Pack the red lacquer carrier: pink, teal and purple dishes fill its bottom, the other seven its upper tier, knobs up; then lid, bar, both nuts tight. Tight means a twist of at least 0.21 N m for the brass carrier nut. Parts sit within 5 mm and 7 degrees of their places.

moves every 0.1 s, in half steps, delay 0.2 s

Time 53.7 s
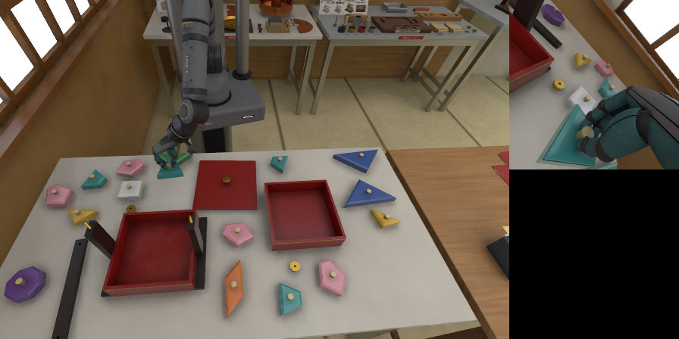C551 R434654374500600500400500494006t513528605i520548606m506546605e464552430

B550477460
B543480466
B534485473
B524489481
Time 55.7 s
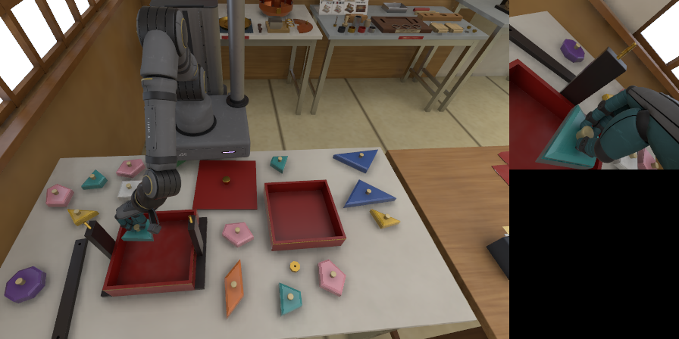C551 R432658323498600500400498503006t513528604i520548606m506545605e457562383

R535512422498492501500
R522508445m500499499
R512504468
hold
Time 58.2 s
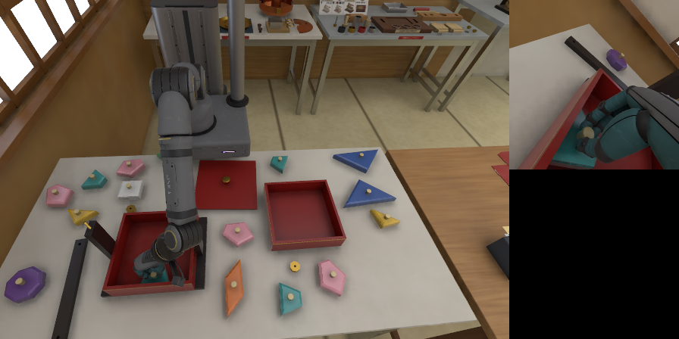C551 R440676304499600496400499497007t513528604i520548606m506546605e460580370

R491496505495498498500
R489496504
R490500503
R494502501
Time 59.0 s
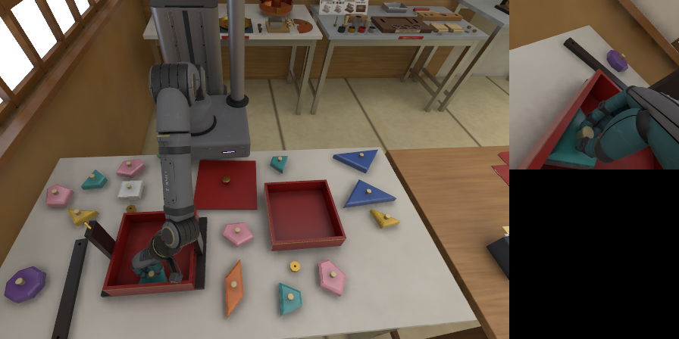C551 R439676304500600493400499496006t513528604i520548606m506545605e460578371

R500500500
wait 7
R497500499500502500500t502507498i499495498
R497502499500504500500t500502500i500498500
Rt500499500i500501500m500501500
R497496499499504498500t500499500i500502500m500502500
R499478498t500498500i500503500m500503500
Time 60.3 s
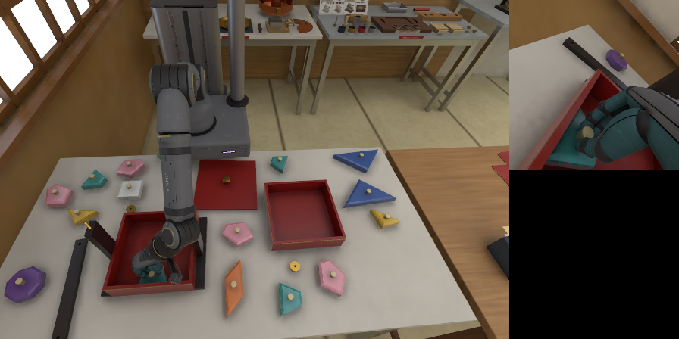C551 R439676304499600493400499497007t513527605i520548606m506545605e460579371

R506458494500498500500t500498500i500503500m500503500
R534442483500486500500t500494499i500508499m500508500
R570440469502470499500t500489499i499512499m500514500
R610454463503452501500t500492500
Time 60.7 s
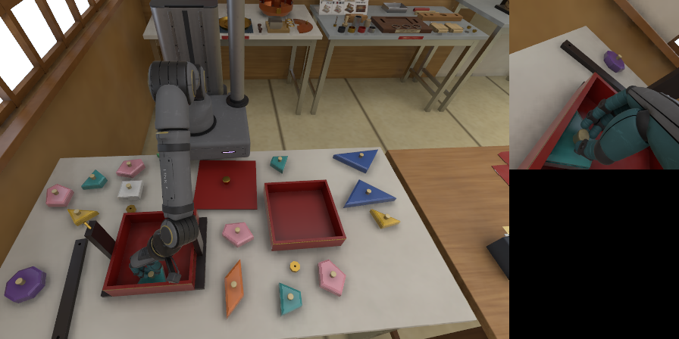C551 R440671303500600493400499496015t513524605i520553606m506550605e460576372

R638474465503440501500t500496500i500506500
R658492472503434501500
R666504478503432501500
R669512480504430503500e545522498
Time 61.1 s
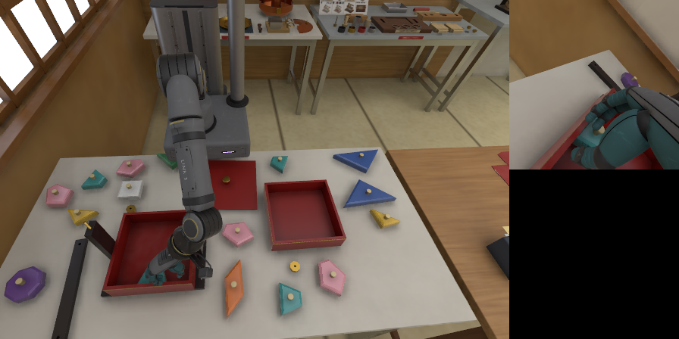C551 R457665298501600494404499471034t513516604i520563605m506562605e464574374

R669516485504430503500
R669516485504430503500
R670516486504432503500
R668516486504432503500
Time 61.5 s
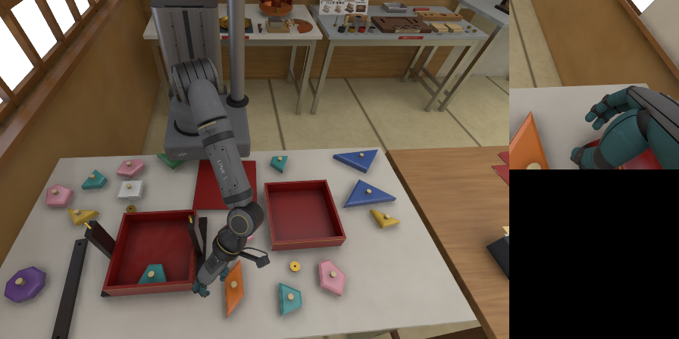C551 R485667295501600497423499436034t513516604i520563605m506562605e472577374

R665516485503432501500
R651516488500438500500
R631516490500446500500
R600512491499458498500
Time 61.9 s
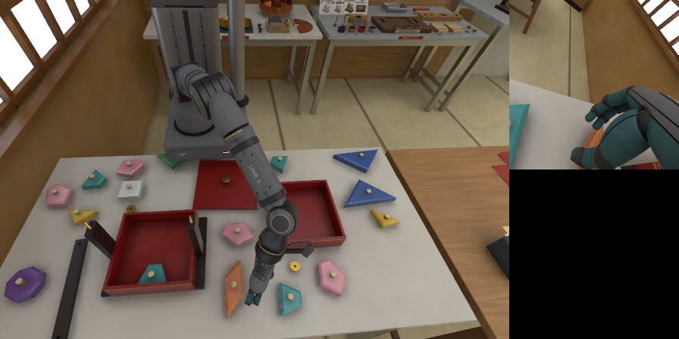C551 R516670292500600500457500410034t513516604i520563605m506562605e482588373

R571510493499470498500
R538504495499482498500
hold
hold
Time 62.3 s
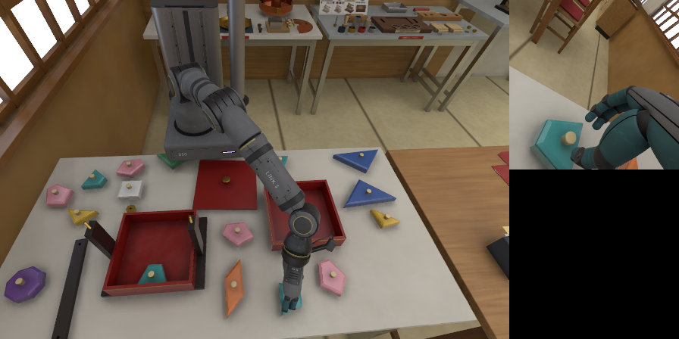C551 R530672291500600500476500403034t513516604i520563605m506562605e486596373

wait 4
R497498499
hold
hold
R496516500t500505500i500495500m500496500
R495534503
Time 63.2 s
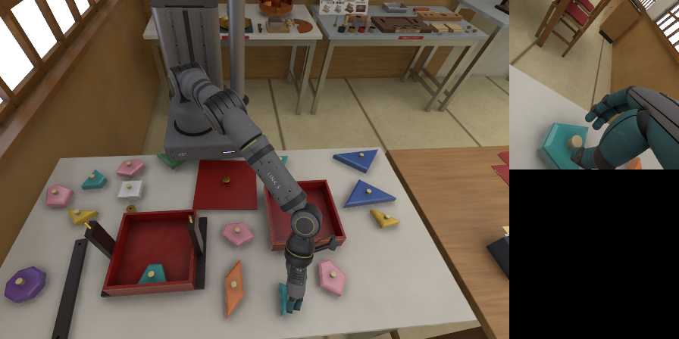C551 R531672291500600500477500403034t513516604i520563605m506562605e487596373

R495540503i500495500m500496500
R496534502t500504500i500495500m500496500
Ri500495500m500496500
Rt500503500i500495500m500496500
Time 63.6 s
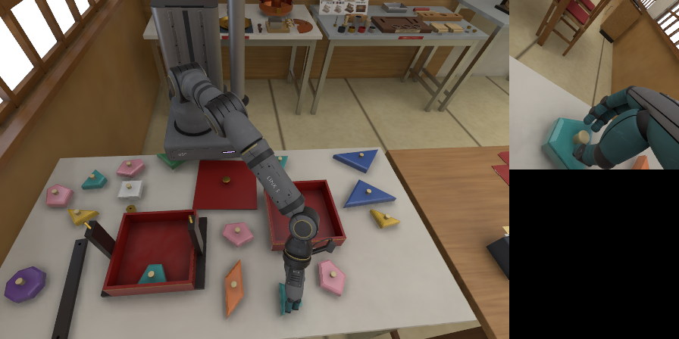C551 R531677291500600500477500403024t513521604i520558605m506558605e487598372

Rt500503500i500495500m500496500
Rt500503500i500495500m500496500
R498500501t500503500i500495500m500496500
Rt500504500i500495500m500496500
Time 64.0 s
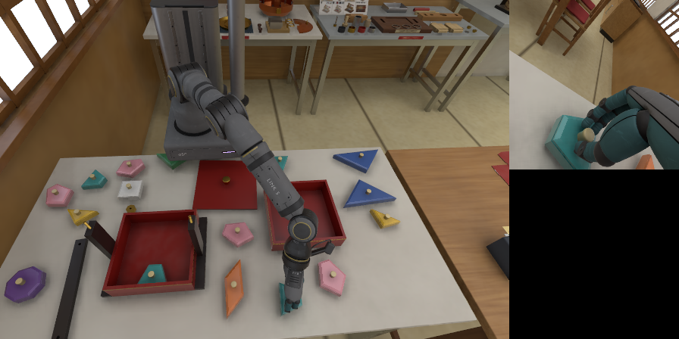C551 R531679291500600500477500403014t513525604i520551605m506552605e487599372

Rt500504500i500494500m500496500
Rt500501500i499498500m499500500
Rt500505498i499497498m500498499
Rt501508497m500497498
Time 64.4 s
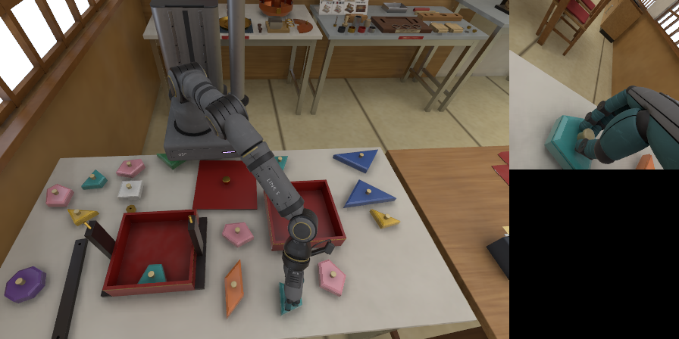C551 R531679291500600500477500403010t513526605i521547606m506550605e487599372

Rt501505499i499498499m500498499
Rt500505499i499497499m500497499
R497496499
R497492499
